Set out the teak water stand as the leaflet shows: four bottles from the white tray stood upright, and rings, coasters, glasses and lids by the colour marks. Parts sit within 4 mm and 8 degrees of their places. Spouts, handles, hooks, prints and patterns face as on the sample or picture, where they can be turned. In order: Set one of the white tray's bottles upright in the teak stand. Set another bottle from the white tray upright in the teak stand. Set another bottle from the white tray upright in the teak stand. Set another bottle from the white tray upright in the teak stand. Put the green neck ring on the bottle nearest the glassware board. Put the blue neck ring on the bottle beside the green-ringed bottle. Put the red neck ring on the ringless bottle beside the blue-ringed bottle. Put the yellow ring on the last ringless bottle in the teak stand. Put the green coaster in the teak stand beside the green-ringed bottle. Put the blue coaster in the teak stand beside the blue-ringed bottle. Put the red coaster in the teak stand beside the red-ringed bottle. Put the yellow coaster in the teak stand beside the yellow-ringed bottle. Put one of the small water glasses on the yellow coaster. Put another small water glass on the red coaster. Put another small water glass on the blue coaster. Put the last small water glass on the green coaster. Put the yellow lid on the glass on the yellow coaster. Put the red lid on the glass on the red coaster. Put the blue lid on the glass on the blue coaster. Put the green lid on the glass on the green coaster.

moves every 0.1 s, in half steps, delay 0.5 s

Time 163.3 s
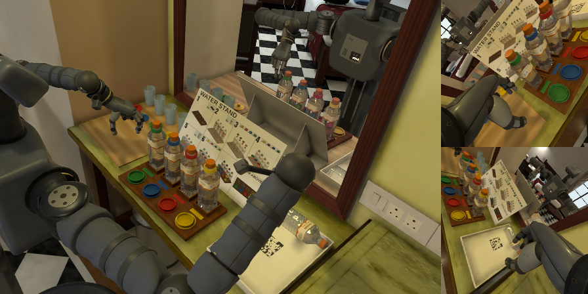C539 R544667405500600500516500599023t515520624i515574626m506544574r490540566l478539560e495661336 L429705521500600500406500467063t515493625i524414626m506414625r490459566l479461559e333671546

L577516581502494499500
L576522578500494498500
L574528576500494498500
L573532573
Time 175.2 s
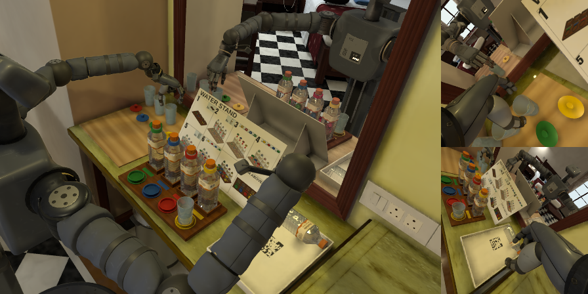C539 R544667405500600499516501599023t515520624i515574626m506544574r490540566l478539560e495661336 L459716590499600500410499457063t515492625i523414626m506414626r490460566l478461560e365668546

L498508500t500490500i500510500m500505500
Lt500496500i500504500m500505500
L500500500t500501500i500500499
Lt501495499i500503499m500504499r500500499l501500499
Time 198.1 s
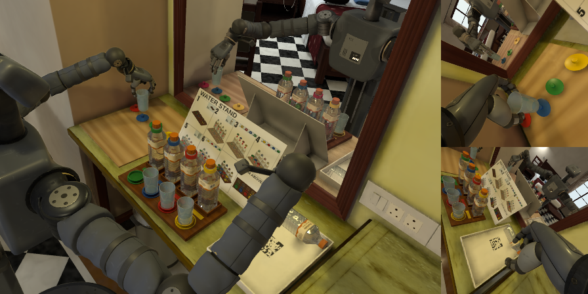C539 R544667405500600499516501599023t515520624i515574626m506544574r490540566l478539560e495661336 L428711591490598519413501451044t515483624i524424625m506424624r490459558l478459552e342687544

L490498390498522500500
L490500390498524500500
L492500391498524501500
L493498393498522501500
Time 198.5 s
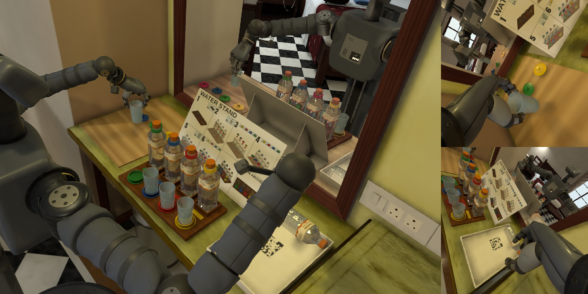C539 R544667405500600499516501599023t515520624i515574626m506544574r490540566l478539560e495661336 L426711568492598521406500466044t515483624i524424625m506424625r490458556l478458551e333689542

L496498392498522500500
L498500392500524500500
L510498393500524500500
L525500399498522501500e570518507
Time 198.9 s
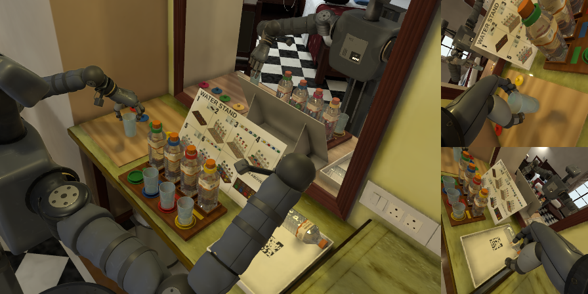C539 R544667405500600499516501599023t515520624i515574626m506544574r490540566l478539560e495661336 L424711545496598521402500482044t515483624i524424625m506424625r490457556l478458550e327690541

L545508408498520501500
L557514417500516500500
L556516429500510500500
L544516445498506500500
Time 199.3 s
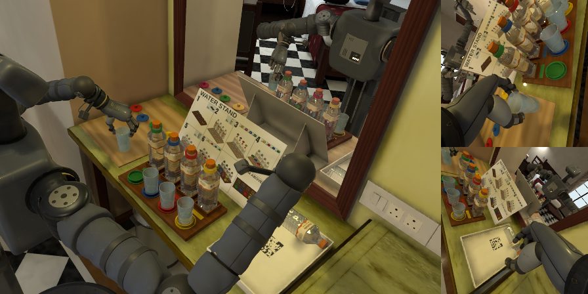C539 R544667405500600499516501599023t515520624i515574626m506544574r490540566l478539560e495661336 L423711521500598522400500500044t515483624i524424625m506424625r490457556l478458550e330692540

L527512465
L512506484
L503500495
hold
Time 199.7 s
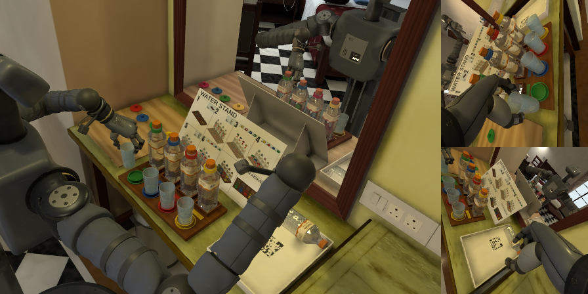C539 R544667405500600499516501599023t515520624i515574626m506544574r490540566l478539560e495661336 L434713502502598521401499513044t515483624i524424625m506424625r490457556l478458550e348697541

hold
hold
L500506500
L502514500
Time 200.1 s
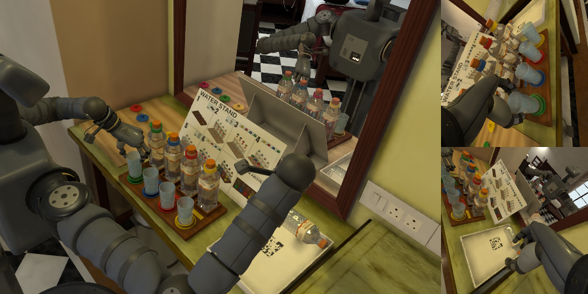C539 R544667405500600499516501599023t515520624i515574626m506544574r490540566l478539560e495661336 L439715496503598520401500515044t515483624i524424625m506424625r490457556l478458550e359701538

L502516500
L502514500t502487498i499509499m500505499
L500510500t501496500i500503500m500502500
L498506500t500501500i500499500m500499500
Lt499502500i500498500m500498500
Lt500503500i500497500m500496500
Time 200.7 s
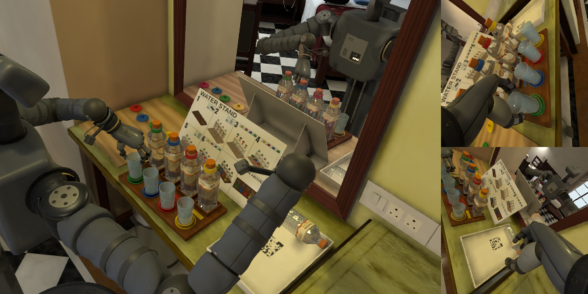C539 R544667405500600499516501599023t515520624i515574626m506544574r490540566l478539560e495661336 L439717495503598520401500515044t515483624i524424625m506424625r490457556l478458550e359702538

Lt500504500i500496500m500496500
L500500500t500505500i500494500m500495500r500502504l500502504
Ll500501503
Lt500502500r500502507l501502506
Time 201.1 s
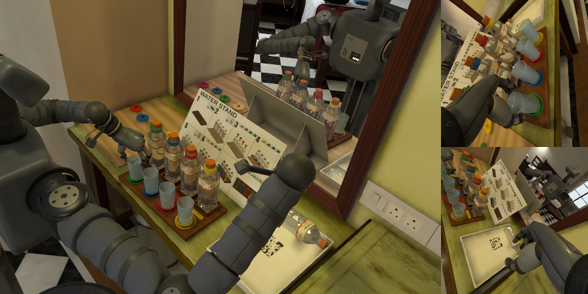C539 R544667405500600499516501599023t515520624i515574626m506544574r490540566l478539560e495661336 L439719496503598520401500515046t515485624i524423626m506423625r490457556l478458550e358703537

L500498500r500500504l501501503
L500488502r500500502l500500502
L494476507500496500500r500500502l500500502
L480464524498490500500
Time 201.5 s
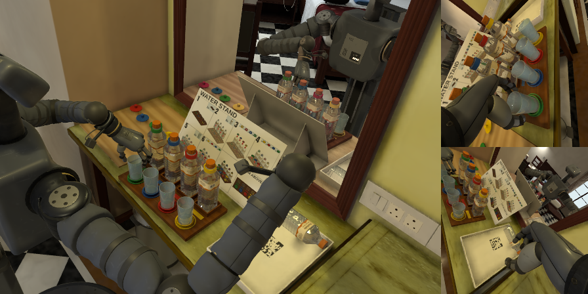C539 R544667405500600499516501599023t515520624i515574626m506544574r490540566l478539560e495661336 L439720495503598520401500515057t515489624i524417626m506418625r490458558l478459552e358703537

L465462543494484499500
L452482560492480498500i499501500r500500502l500500502
L447506572492478500500
L461518577492478500500
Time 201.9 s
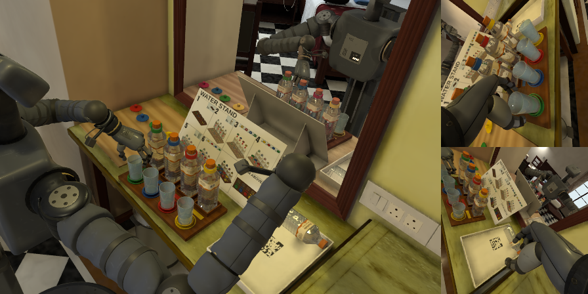C539 R544667405500600499516501599023t515520624i515574626m506544574r490540566l478539560e495661336 L439718496503598520401500514059t515491624i524416626m506417625r490459562l478460556e358703538

L479520575494480499500r500501501
L492516558496486499500l501500500
L497510536498490500500
L500506518
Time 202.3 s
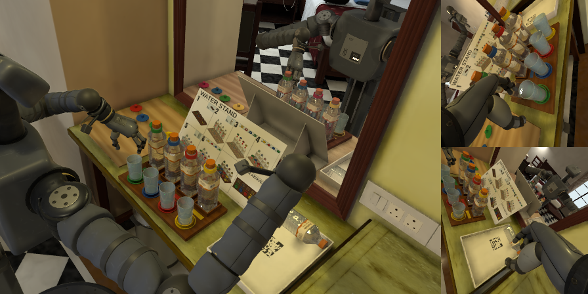C539 R544667405500600500516500599023t515520624i515574626m506544574r490540566l478539560e495661336 L431713506501599516400501502059t515491624i524416626m506417625r490459565l478461559e349699540

hold
L500500500500500500500
hold
hold
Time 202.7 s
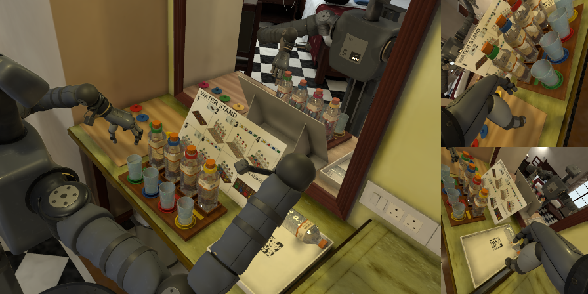C539 R544667405500600500516501599023t515520624i515574626m506544574r490540566l478539560e495661336 L427716520500599512401501489059t515491624i523416626m506417625r490460566l479461559e333697539

hold
Li500499500
Lt500505501i498493501m499510497
Lt500513500i495485500m499529481
Lt500518499i494483499m500536463
Lt501516498i494486497m501526458
Lt500510498m501512472
hold
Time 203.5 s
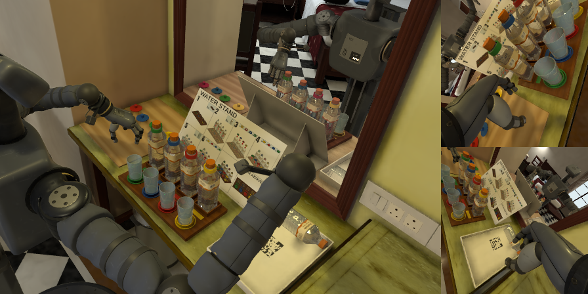C539 R544667405500600499516501599023t515520624i515574626m506544574r490540566l478539560e495661336 L427717521500599512401501488059t515491624i523416626m506417625r490460566l479461559e332697539

Lm500501493
Lt500501500
Lm500500497
hold
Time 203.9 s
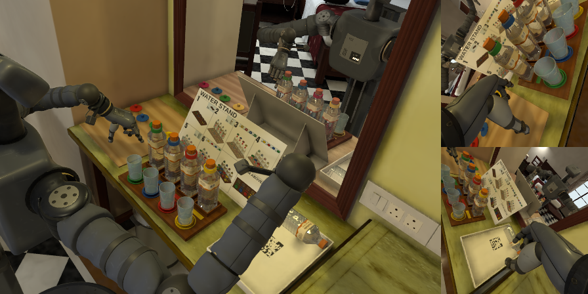C539 R544667405500600499516501599023t515520624i515574626m506544574r490540566l478539560e495661336 L427717521500599512401501488069t515510624i517397625m506454584r490460566l479461559e332697539

hold
hold
L504502507500498500500t500497501i499498500
L511504515498496500500t500496501i499502500
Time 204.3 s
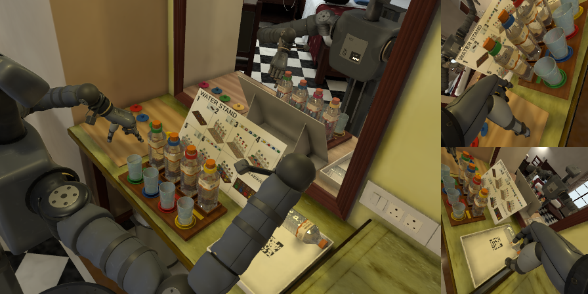C539 R544667405500600499516501599023t515520624i515574626m506544574r490540566l478539560e495661336 L427717521500599512401501488070t515513623i516398625m506456574r490460566l479461559e332697539

L518504521498496500500t500496501
L519506523498496500500t500495501i500505501
L519506523498494500500t500496501i500504501
L517506523498494500500t500491502i501509502m500500498r500499498l500500499
L517506525498494500500t500495500i500504500m501500500r499500500l500501500
L517508525498494500500t500493499m500500501
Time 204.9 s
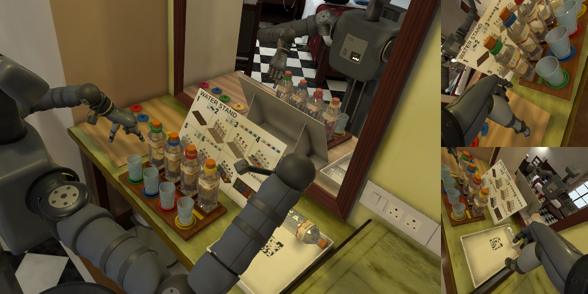C539 R544667405500600500516501599023t515520624i515574626m506544574r490540566l478539560e495661336 L428717522500599511401501486068t515510624i515398625m506456574r490460566l479461559e333697539

L519506523498494500500t500500499i500500499m500500501r500500501l500500501
L519506523498494500500t500498499i500502499
L517506523t500496500i500504500
L517506523500496500500t500491500i500504500
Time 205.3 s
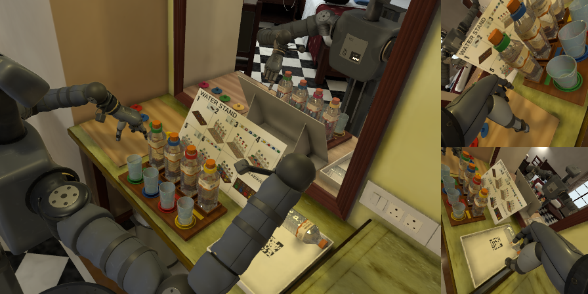C539 R544667405500600499516501599023t515520624i515574626m506544574r490540566l478539560e495661336 L432718527500600510402501482059t515504625i515404626m506456574r490460566l479461559e335698539

L517506523498494500500t500495500i500505500
L519506523498494500500t500496500i500508500
L519506523498494500500t500496500i500505500
L517506523498494500500t500492500i500505500
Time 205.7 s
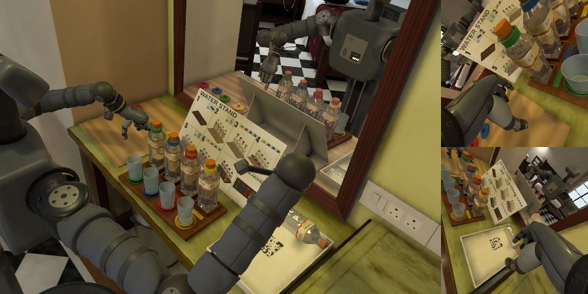C539 R544667405500600499516501599023t515520624i515574626m506544574r490540566l478539560e495661336 L436720532499600508402501478052t515499624i515408626m506456575r490460566l479461560e338699539

L517506525498494500500t500496500i500505500
L519506525498494500500t500494500i500505500
L520506526498492500500t500497500i500505500
L522508528499492498500t500493500i500505500
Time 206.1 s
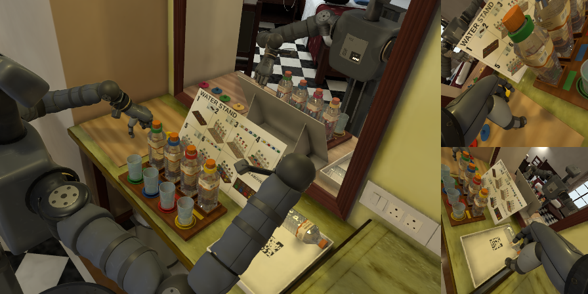C539 R544667405500600499516501599023t515520624i515574626m506544574r490540566l478539560e495661336 L440721537499600507403501474042t515492624i515414625m506456575r490460566l479461560e342700539

L525508531499490498500t500497500i500505500
L528510538496488499500t500493500i500505500
L536512548496486499500t500496500i500505500
L543516558496488499500t500496500i500505500
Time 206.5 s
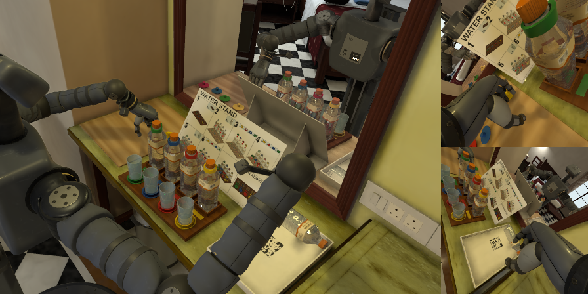C539 R544667405500600499516501599023t515520624i515574626m506544574r490540566l478539560e495661336 L444723543499600505405500470033t515486624i515421625m506456575r490460566l479461560e345700539

L544516556498492500500t500496500i500505500e545490501
L538514546500496500500t500496500
L525506531500498498500t500495499i500505499m500500499r500500499l500500499
L512504517t500498500i500501500m500500499r499500500l501500500
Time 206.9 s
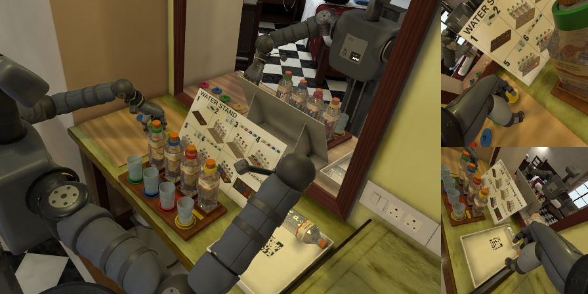C539 R544667405500600500516501599023t515520624i515574626m506544574r490540566l478539560e495661336 L449725549499600502407500463024t515481625i515427626m506456574r490460566l479461560e350701539

Lt500496499i500505499r500500499l500500499
Lt500501500i500499500m500500501r500500501l500500501
Lt499500500m500500501
hold
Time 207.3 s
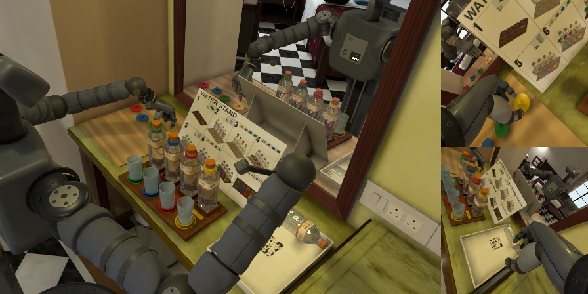C539 R544667405500600499516501599023t515520624i515574626m506544574r490540566l478539560e495661336 L458728561499600500410499457016t515475625i515432626m506456574r490460566l479461560e360700539

L500502500
L500514500r500500499l500500499
L500528500
L498534500
L498530500t500496500i499503500
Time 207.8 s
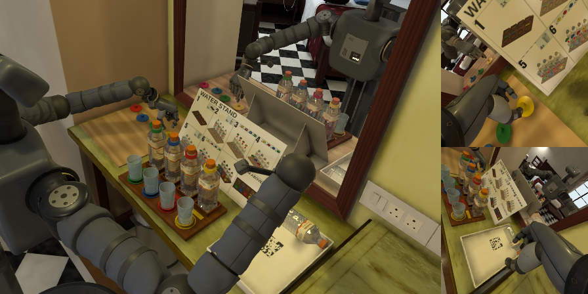C539 R544667405500600499516501599023t515520624i515574626m506544574r490540566l478539560e495661336 L460728563500600500410500457013t515473624i516434625m506456574r490460567l479461560e361699539

L500520500
Lt500496500i500504500
L500502500t500496500i500504500
Lt500496500i500504500
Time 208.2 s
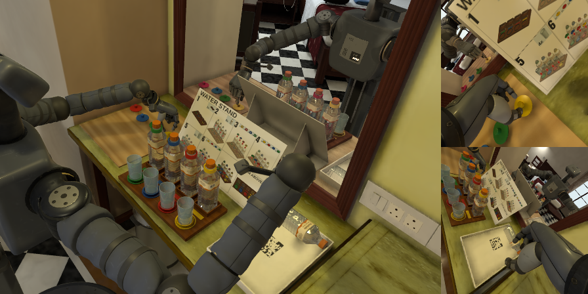C539 R544667405500600499516501599023t515520624i515574626m506544574r490540566l478539560e495661336 L460732563500600500410500457013t515473624i516433625m506456574r490460566l478461559e361701538

Lt500496500i500504500
Lt500496500i500505500
L498498500t500498499i500503499
L495486495t501494498i501507498m500500497r500500498l501500498
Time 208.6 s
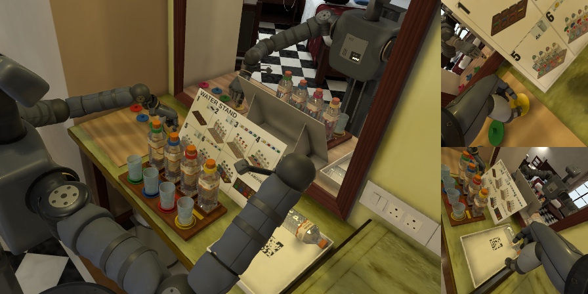C539 R544667405500600499516501599023t515520624i515574626m506544574r490540566l478539560e495661336 L460736563500600500410500457007t515469624i515437625m506456574r490460566l478461559e361702537

L489474487r500500497
L473456469500504500500t501492498i501507498m500500497l501500497
L459446449500506500500m500500497r500500497
L450440436500506500500m500500497r500500497l500500498
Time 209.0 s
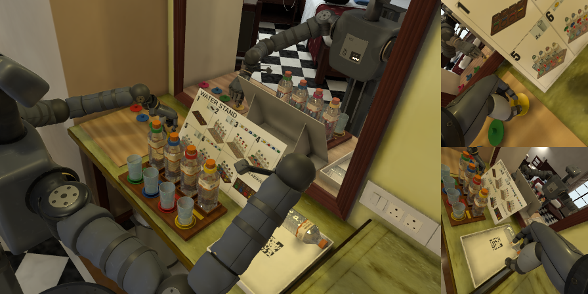C539 R544667405500600499516501599023t515520624i515574626m506544574r490540566l478539560e495661336 L460736563500600500410500457003t515466625i515439626m506456574r490460566l478461559e361703537

L446438433500506502500m500500497l500500498
L444440433498506501500m500500497r500500497l500499498
L445444431498506501500
L443450428498508501500m500500497r500499498l500499498
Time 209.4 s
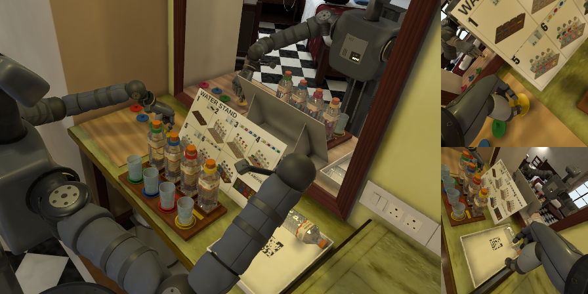C539 R544667405500600499516501599023t515520624i515574626m506544574r490540566l478539560e495661336 L456729558500600501409500458002t515466624i516440625m506456571r490460563l479461557e358701538

L440456426500508502500e463478507
L437468423500508502500
L440480417498508501500m500500499r499499499l500499499
L463490408498508501500
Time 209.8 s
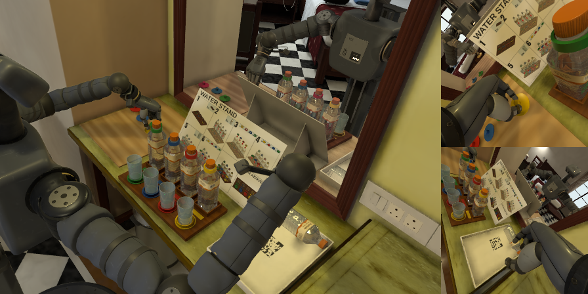C539 R544667405500600499516501599023t515520624i515574626m506544574r490540566l478539560e495661336 L444716544500600501407500462002t515466624i516440625m507456568r490460560l479460554e348699540

L491496403498506500500
L524500403500506500500
L549502409500508502500
L564500417500508502500
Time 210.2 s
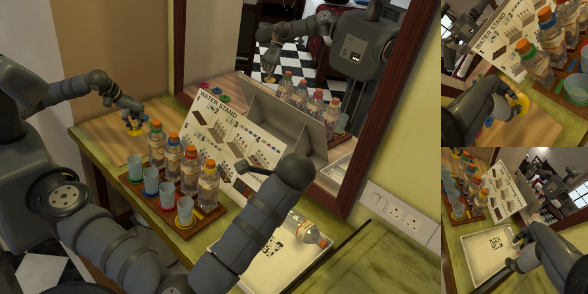C539 R544667405500600499516501599023t515520624i515574626m506544574r490540566l478539560e495661336 L431708528500600501405500467002t515466624i516440625m507456565r490459558l478459553e340695541

L569500422498506501500
L571500423498506500500
L571500423500506500500
L572500423500506500500
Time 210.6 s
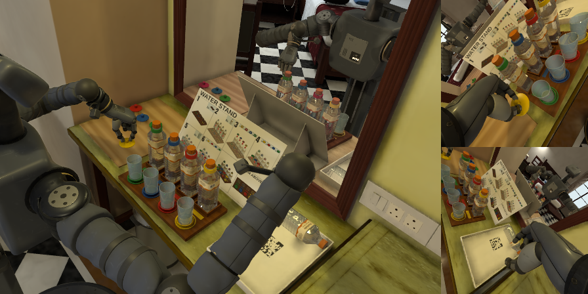C539 R544667405500600499516501599023t515520624i515574626m506544574r490540566l478539560e495661336 L432707508500600501404500472002t515466624i516440625m507456565r490459558l478458552e346697541

L572500425500506498500e590488460
L572500425500508498500e581460471
L572500425e576440477
L570500425498506500500e575452463
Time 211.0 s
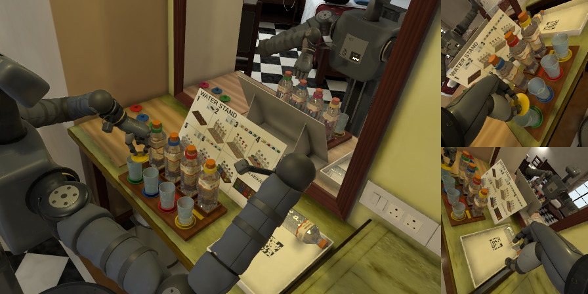C539 R544667405500600499516501599023t515520624i515574626m506544574r490540566l478539560e495661336 L446707491499600500403499477002t515465624i516440625m507456565r490459558l478458552e371699537

L570502425498506500500e570474449
L572504425499506498500e566482442
L569504428500504498500e559462451
L558506440e548444464
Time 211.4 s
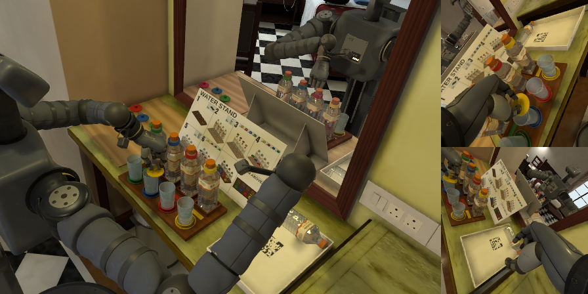C539 R544667405500600499516501599023t515520624i515574626m506544574r490540566l478539560e495661336 L462708474499600501402499482002t515465624i516440625m507456565r490459558l478458552e392695529

L544506453499502498500e535442474
L528504472e520458484
L514502487e511478490
Le502490499
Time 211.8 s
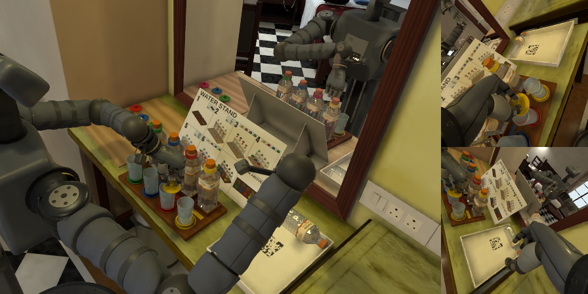C539 R544667405500600499516501599023t515520624i515574626m506544574r490540566l478539560e495661336 L478708458499600500401499486002t515465624i516440625m507456565r490459558l478458552e408687518

L500500500
hold
hold
L501506502e500494502
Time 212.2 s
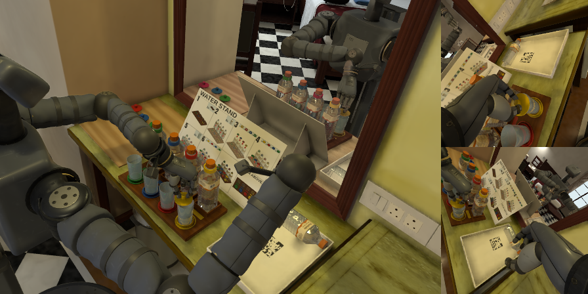C539 R544667405500600500516501599023t515520624i515574626m506544574r490540566l478539560e495661336 L486709449499600500401500487002t515465624i516440625m507456565r490459558l478458552e416676512

L503512503e499488504
L501512502e499486504
L500510500t500495499i501505499r500499500e499486504
L498506500t500498500i500502500e499484504
L500506500t500501500i500499500r500501500e502486499
